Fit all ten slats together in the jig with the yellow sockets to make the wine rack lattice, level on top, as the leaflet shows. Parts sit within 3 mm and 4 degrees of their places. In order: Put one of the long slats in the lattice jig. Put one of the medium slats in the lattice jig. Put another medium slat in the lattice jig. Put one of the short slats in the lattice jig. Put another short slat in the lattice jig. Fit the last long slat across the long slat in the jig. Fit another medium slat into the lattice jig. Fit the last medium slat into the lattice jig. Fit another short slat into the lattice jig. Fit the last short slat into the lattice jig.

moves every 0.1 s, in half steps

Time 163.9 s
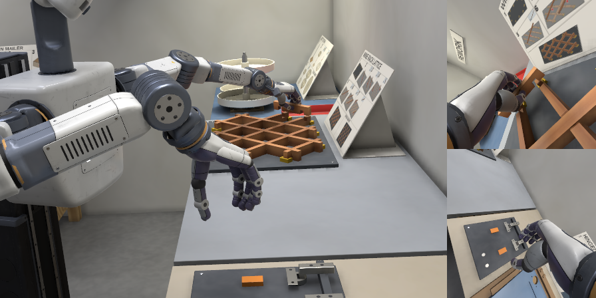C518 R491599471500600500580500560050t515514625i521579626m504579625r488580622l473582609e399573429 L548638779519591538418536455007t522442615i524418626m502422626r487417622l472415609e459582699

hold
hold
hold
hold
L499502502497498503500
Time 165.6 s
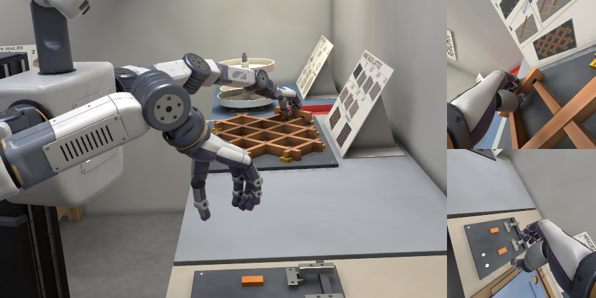C518 R491599471500600500580500560050t515514625i521579626m504579625r488580622l473582609e399573429 L549643779515593532417529453007t522442615i524417626m502422626r487417622l472415609e468585695

L500512500
L500512500
L500510500e505518498
L500510500e503518497
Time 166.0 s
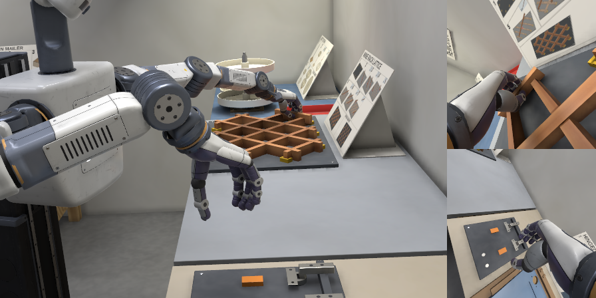C518 R491599471500600500580500560050t515514625i521579626m504579625r488580622l473582609e399573429 L549645779515593532417530453007t522442615i524417626m502422626r487417622l472415609e469587694

L498512499e505516498
Re499502502 L500512500e508514496
L500510500e508512496
L500510500e510518495
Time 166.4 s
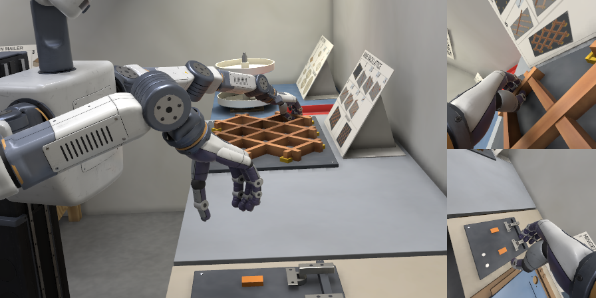C518 R491599471500600500580500560050t515514625i521579626m504579625r488580622l473582609e399573429 L549648779515594532417529453007t522442615i524417626m502422626r487417622l472415609e470590693

L500510500e510516495
Le507510498
L500504500
hold
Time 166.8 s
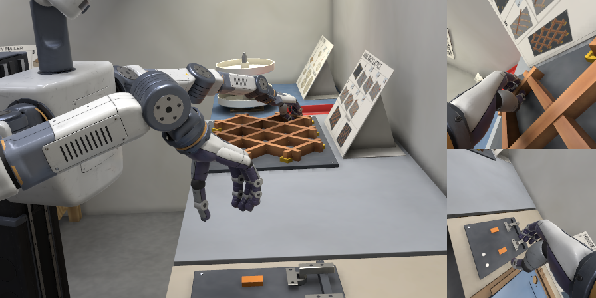C518 R491599470500600500580500560050t515514625i521579626m504579625r488580622l473582609e399573429 L549648779515593532417530453007t522442615i524417626m502422626r487417622l472415609e470592692

hold
Lt496504502i500493500m500492500r500492500l502500500
Lt492526510i500489499m500489501r500489500l502498500
Lt492527511i501488499m500488501l501498500
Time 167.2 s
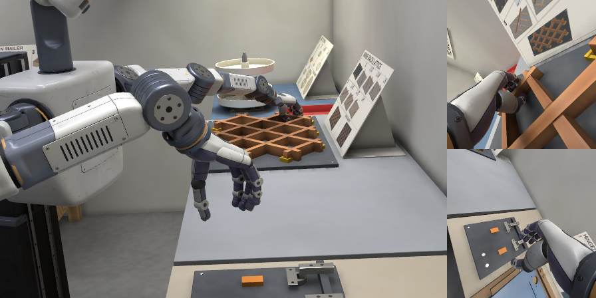C518 R491599471500600500580500560050t515514625i521579626m504579625r488580622l473582609e399573429 L549649779515593532417530453029t517455621i524409626m502413627r487408622l474413609e470592692

Lt495525508i500491499m500490500l500497499
Lt498513504i499500500m500497499l499496499
L500508500497500501500t500506502i499504501
Lt503499499i500505501m500502500
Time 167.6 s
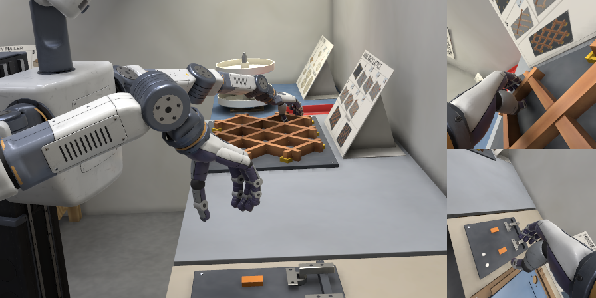C518 R491599470500600500580500560050t515514625i521579626m504579625r488580622l473582609e399573429 L549648779515594532417530453039t514461624i523406626m502408626r487406622l473409608e471592692

Lt504498499m500501500l499498499
Lt505498499m500501500l499498499
Lt506496498l500499500
Lt506495498l501501501
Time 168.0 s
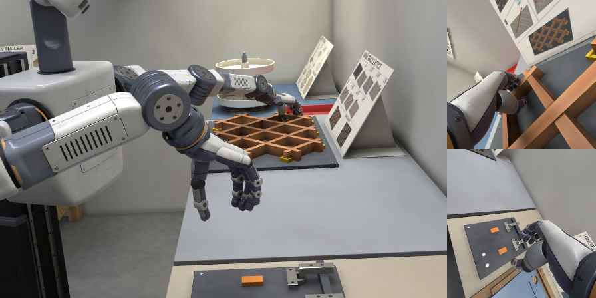C518 R491599471500600500580500560050t515514625i521579626m504579625r488580622l473582609e399573429 L548649779515594531417529452032t519455621i524408626m502409627r487406622l473407608e472593691

Lt505494497l501500500
Lt504495497l499498499
L500490500t501497498
L500470500t495502502i499500500m501500500l499499500
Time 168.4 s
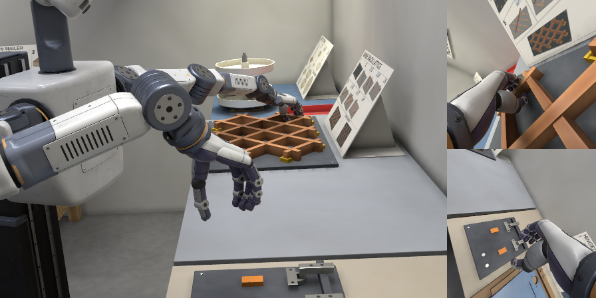C518 R491599471500600500580500560050t515514625i521579626m504579625r488580622l473582609e399573429 L549649779515594531417529453026t523450618i524408626m502409627r487406622l472406607e471592692

L499446502t493504503i498500499m501499499l500501501
L500428500t494504503m501499499l500501500
L499412497t496503502m501499499l500499500
L497396497i499499500
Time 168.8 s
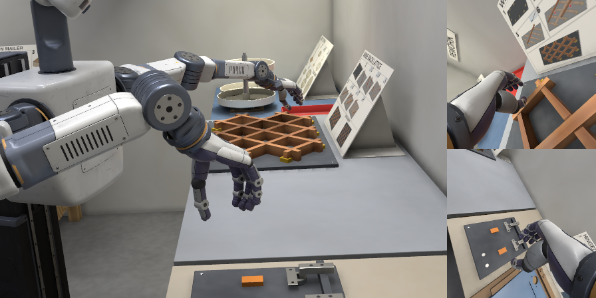C518 R491599471500600500580500560050t515514625i521579626m504579625r488580622l473582609e399573429 L549635779515594531417529452031t516455622i522409625m503408626r487406622l472406607e464583697

L494386494t499501501l500501500
L490380488l501500500
L480390478l500501500
L468420465t500501500
